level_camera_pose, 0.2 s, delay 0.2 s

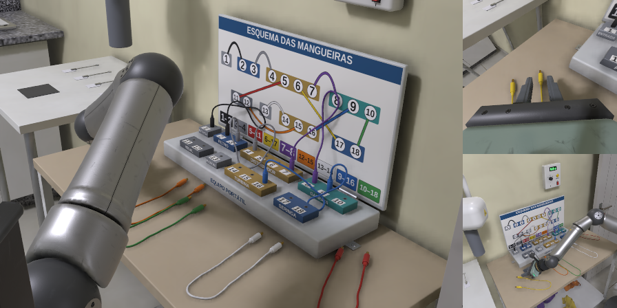R -267 582 1258, 13 57 81, 99 0 -16, 28. Base. Camera 639, 0 43 90, 100 -1 0
R433645564513557581599500484028 B500500500

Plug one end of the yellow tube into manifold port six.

R434654572513557581599500484023
